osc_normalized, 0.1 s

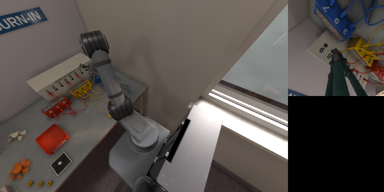R 729 -167 156, 82 -2 -57, -57 1 -82, 14. Base. Camera -18 110 727, 33 -47 -82, -82 -58 0

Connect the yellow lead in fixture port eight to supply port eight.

[0.014, 0.002, -0.003, 0.000, 0.000, 0.000, 1.00, 0.000, 0.000, 0.000]
